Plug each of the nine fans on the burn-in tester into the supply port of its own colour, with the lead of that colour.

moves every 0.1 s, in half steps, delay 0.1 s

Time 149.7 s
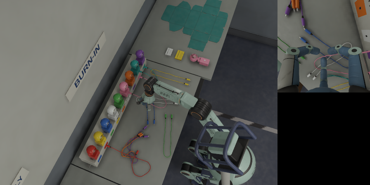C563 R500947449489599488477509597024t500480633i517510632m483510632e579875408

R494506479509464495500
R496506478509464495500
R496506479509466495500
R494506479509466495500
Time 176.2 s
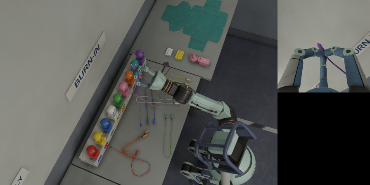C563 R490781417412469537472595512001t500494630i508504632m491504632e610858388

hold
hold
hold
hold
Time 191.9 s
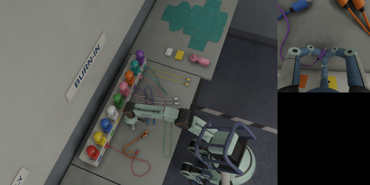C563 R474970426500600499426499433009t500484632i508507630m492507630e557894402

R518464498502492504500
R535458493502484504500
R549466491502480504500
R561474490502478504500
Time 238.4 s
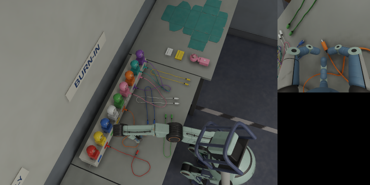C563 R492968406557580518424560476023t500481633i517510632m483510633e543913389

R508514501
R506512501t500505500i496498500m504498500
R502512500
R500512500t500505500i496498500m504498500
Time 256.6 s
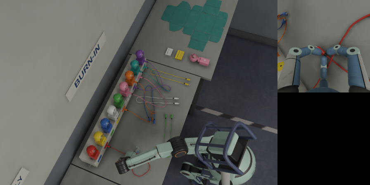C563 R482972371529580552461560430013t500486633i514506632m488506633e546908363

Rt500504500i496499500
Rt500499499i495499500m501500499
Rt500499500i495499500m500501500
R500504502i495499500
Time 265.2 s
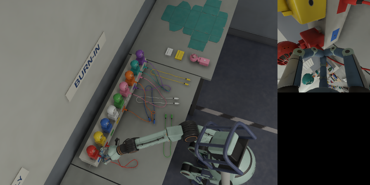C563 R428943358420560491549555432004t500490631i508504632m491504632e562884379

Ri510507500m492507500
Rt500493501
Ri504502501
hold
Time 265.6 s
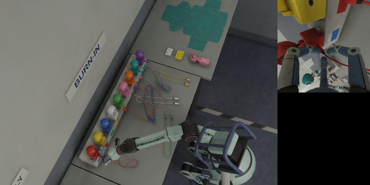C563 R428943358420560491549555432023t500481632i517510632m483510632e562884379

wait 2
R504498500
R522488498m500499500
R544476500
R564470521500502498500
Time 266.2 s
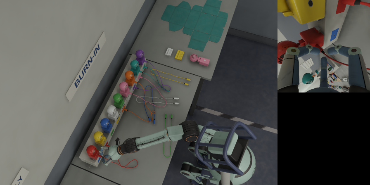C563 R432941358420560491549555432023t500480632i517510633m483510632e566880379

R574472542501504494500
R571484555495512487500
R564496561490520483500
R556502560486526478500
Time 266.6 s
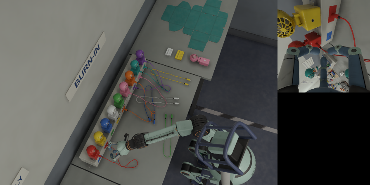C563 R448937369424565495547549426023t500480632i517510633m483509632e578870384

R551504555482528478500
R545506553482528478500
R543506553482526478500
R539508550484526480500
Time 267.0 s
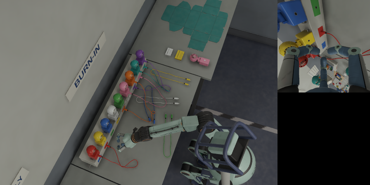C563 R459938381435576500537531412023t500480632i517510633m483509632e584867387

R539508550484528480500
R537510548482528480500
R537510548482528480500
R536510546484528482500
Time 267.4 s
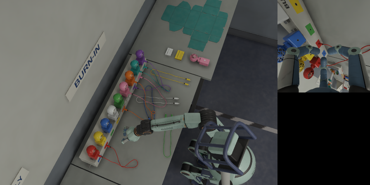C563 R467941392446584501521515403023t500480632i517510633m483509632e586867389

R534510546482528482500
R534512546482528480500
R534512546482528480500
R532512543482526482500
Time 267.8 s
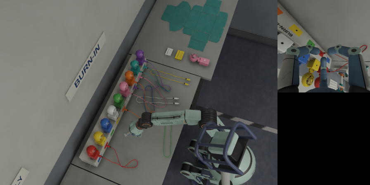C563 R474943401457590500503501400023t500480632i517510633m483509632e586867391

R530512541482526482500
R530516543482528482500
R530516541482528482500
R530514541482528482500
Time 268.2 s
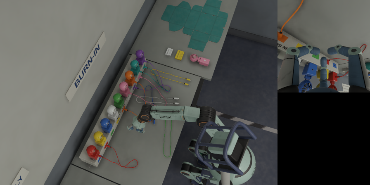C563 R481946410469595494482488402023t500480632i517510633m483509632e584868394

R530514541482526482500
R528516541482526482500
R526516539480526482500
R526518539480526482500
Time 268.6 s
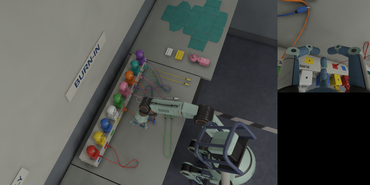C563 R489950419481597484458477412023t500480632i517510633m483509632e581871399

R526520539480526482500
R526520537480526482500
R524520537478526484500
R524522537478524484500
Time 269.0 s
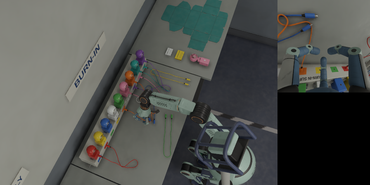C563 R494953426489596473441472424023t500480632i517510633m483509632e577876405

R524524537478524482500
R521524532476522481500
R521526532476522483500
R519530530476520483500
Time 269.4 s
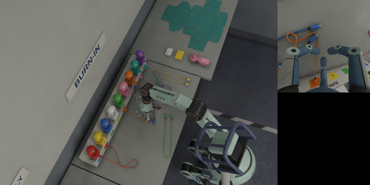C563 R499958433495591458425469442023t500480632i517510633m483509632e573883414

R518532524474518483500
R510534519474516483500
R507530513479512486500
R504518504489506493500
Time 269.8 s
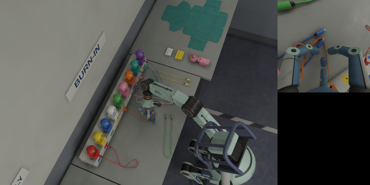C563 R502966438500581441414470459023t500480632i517510633m483509632e568892423

hold
R500500500
hold
hold
hold
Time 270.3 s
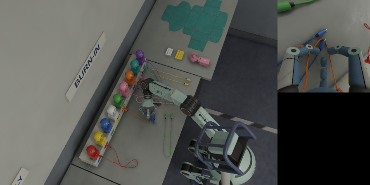C563 R503966438500580440413470460023t500480632i517510633m483509632e568893423

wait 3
R501510494
R501518490500502498500t500502499i497498498m503499498
R501520488t500500501i499500500m500501500
R501518492t500503499i496498498m504498498
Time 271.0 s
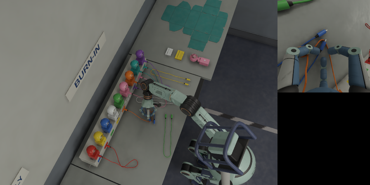C563 R503969437500580440413470461021t500481632i516509632m484509631e568893422

R500516496t500504501i497498501m503498501
R500516498i497498501m503498501
Rt500504500i497498501m503498501
Rt500504500i496498500m503498500
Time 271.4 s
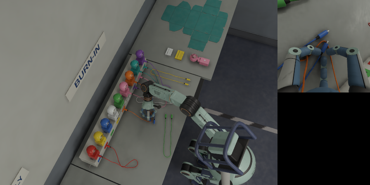C563 R503971436500580440413471461014t500485632i513507633m487508632e568893423

Rt500504500i495498500m504497500
R498506498t500504501i496498500
Rt500499501i500500499m504497501
Rt500503499i495497497m503497498
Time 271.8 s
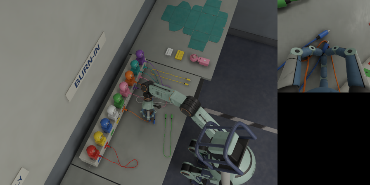C563 R503971436500580440413471461009t500487633i511507633m490506633e568893423

R498504496t500504497i494496496m505497496
R498502498
R498496498
R498490498t500504498i496498499m504497496
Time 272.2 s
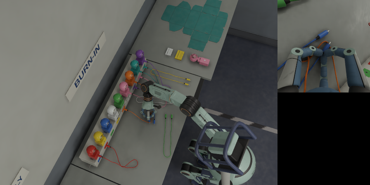C563 R503971436500580440413471461003t500489632i506504630m492506632e568893422

R500482500m504496496
R500478500t500504498i496498498m505496496
R500474500t500505497i496498497m506495495
R500472500i495497497m507495495
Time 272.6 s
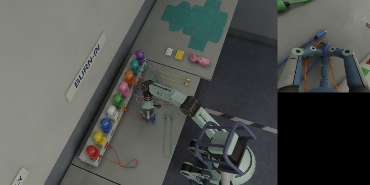C563 R503967436500580440413470461001t500490632i505503630m492506632e569891422

R500476500t500506496i494497496m508494494
R500484500
R500492500
hold
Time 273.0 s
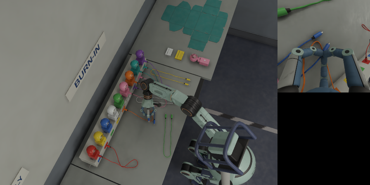C563 R503963436500580440413470461001t500490632i505503630m492506632e569890421

hold
hold
R500470498506502503500
R500440498512506503500
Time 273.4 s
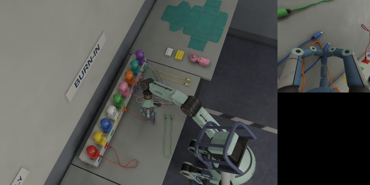C563 R503959436498582442413470461001t500490632i505503630m492506632e570889420

R499430494520512500500
R497436492525518494500
R497440492527522493500
R497442492527524495500
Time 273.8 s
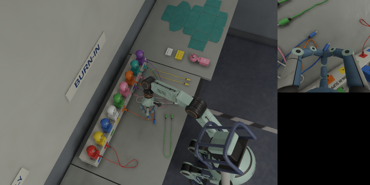C563 R502945435494591459407480469001t500490632i505503630m492506632e576879413

R497444492526526497500
R497446492526526499500
R497448490524526500500
R495448489524528500500
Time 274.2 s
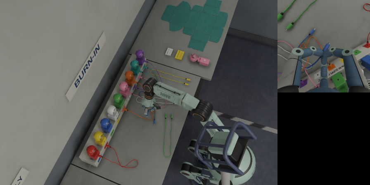C563 R501935433489596476403485483001t500490632i505503630m492506632e583871404

R495450489522528504500
R495450489521528506500
R497448490521530508500
R497450490519530510500
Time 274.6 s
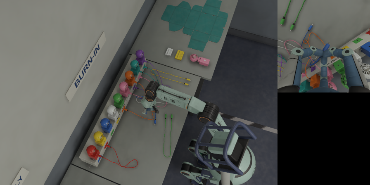C563 R500922432481598498402481505001t500490632i505503630m492506632e590866397

R497448490517530514500
R495448487516528516500
R495448487516528518500
R495450489514528520500
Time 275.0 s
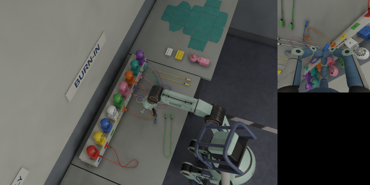C563 R499911430471594515408468523001t500490632i505503630m492506632e598862392

R497450490512528521500
R497450490510526523500
R495448487508526525500
R495448489505526527500
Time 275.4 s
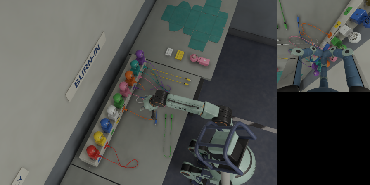C563 R497900428459587528421451537001t500490632i505503630m492506632e606859389

R495450489505524527500
R497448490503522528500
R497448490503522530500
R497448490501520530500
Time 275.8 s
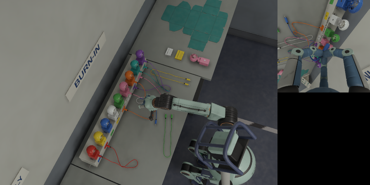C563 R496888426447576538441435548001t500490632i505503630m492506632e613857387

R495448489499518532500
R495448489497518532500
R495446489497516534500
R495444491497514534500
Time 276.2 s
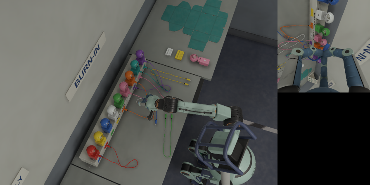C563 R495878424437564543462426555001t500490632i505503630m492506632e619856387

R497446492495512534500
R497446492492512535500
R495444489492510535500
R495442489490510535500
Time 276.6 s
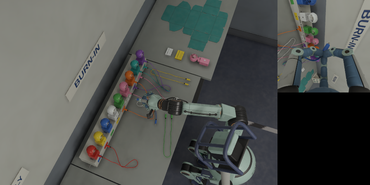C563 R493863421425547547490422562001t500490632i505503630m492506632e624856388

R495442489490508535500
R495440491490506535500
R497438492488504535500
R495438491488502535500
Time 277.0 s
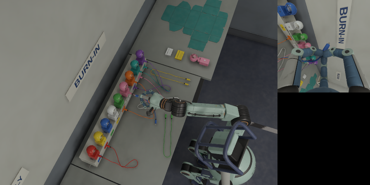C563 R492850419417531547512429569001t500490632i505503630m492506632e627856388

R495436491488502535500
R495432491486500535500
R495430491486500535500
R497428492488498535500t500507496i493496496m509494493
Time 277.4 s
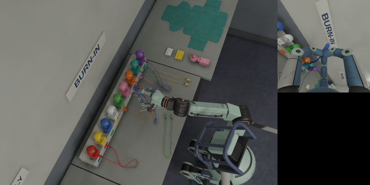C563 R491836418412515545528440575001t500490632i505503630m492506632e628856389

R497426494488498535500t500508495i492496494m511493492
R497422494488496535500t500509494i491495493m512492490
R495414493488494537500
R495410493488494535500
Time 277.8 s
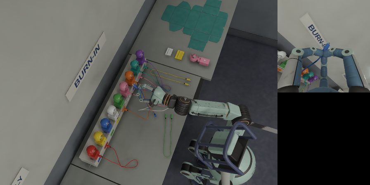C563 R490818416409496542539456581001t500490632i505503630m492506632e627856389

R495408493491494533500
R495400493491494533500
R496396496495496532500
R498398498497498528500
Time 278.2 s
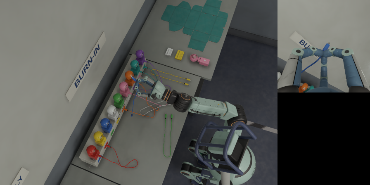C563 R489797415411478540545472585001t500490632i505502630m492506632e619856389

R498408498500500524500
R498428500500500520500
R498458502501500514500
hold
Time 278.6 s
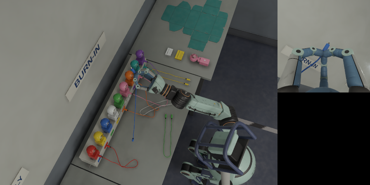C563 R489781414415466540548480585001t500490632i505502630m492506632e610858388

R500498500
R500500500500500500500
hold
hold
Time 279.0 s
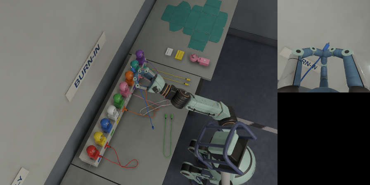C563 R489781414415466540548480585001t500490632i505502630m492506632e610858388

hold
hold
hold
hold
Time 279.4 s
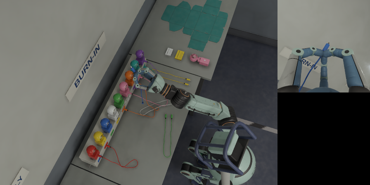C563 R489781414415466540548480585001t500490632i505502630m492506632e610858388

hold
hold
hold
hold
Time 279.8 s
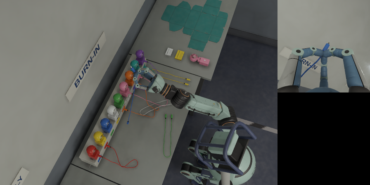C563 R489781414415466540548480585001t500490632i505502630m492506632e610858388

hold
hold
hold
hold
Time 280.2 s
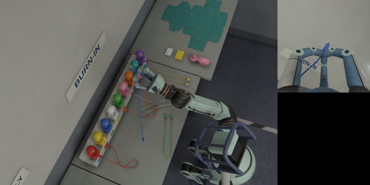C563 R489781414415466540548480585001t500490632i505502630m492506632e610858388

hold
hold
hold
hold
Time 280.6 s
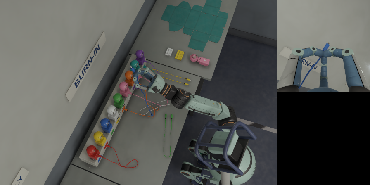C563 R489781414415466540548480585001t500490632i505502630m492506632e610858388

hold
hold
hold
hold
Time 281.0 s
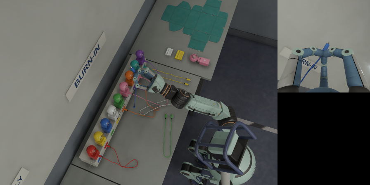C563 R489781414415466540548480585001t500490632i505502630m492506632e610858388

hold
hold
hold
hold
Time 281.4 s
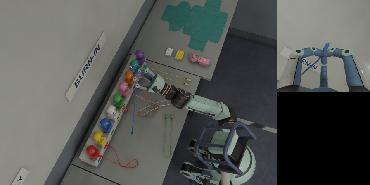C563 R489781414415466540548480585001t500490632i505502630m492506632e610858388

hold
hold
hold
hold
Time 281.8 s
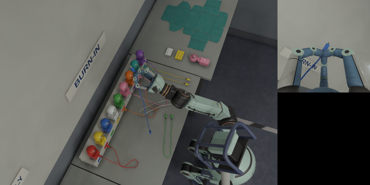C563 R489781414415466540548480585001t500490632i505502630m492506632e610858388

hold
hold
hold
hold
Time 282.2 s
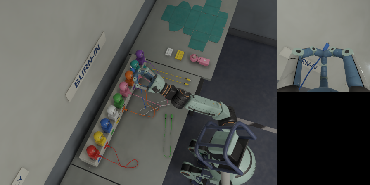C563 R489781414415466540548480585001t500490632i505502630m492506632e610858388

hold
hold
hold
hold
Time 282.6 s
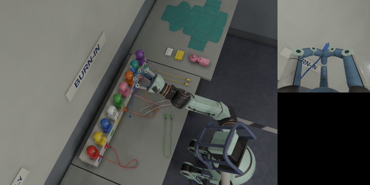C563 R489781414415466540548480585001t500490632i505502630m492506632e610858388

hold
hold
hold
hold
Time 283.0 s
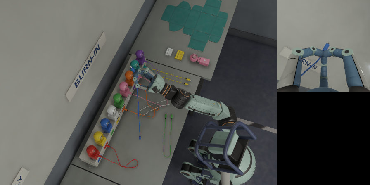C563 R489781414415466540548480585001t500490632i505502630m492506632e610858388

hold
hold
hold
hold
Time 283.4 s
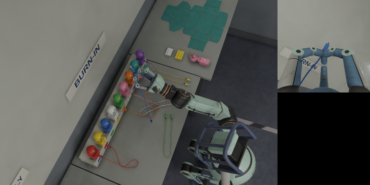C563 R489781414415466540548480585001t500490632i505502630m492506632e610858388

hold
hold
hold
hold
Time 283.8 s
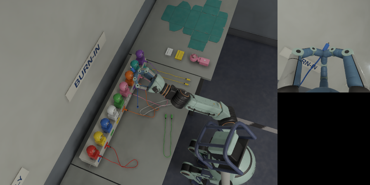C563 R489781414415466540548480585001t500490632i505502630m492506632e610858388

hold
hold
hold
hold
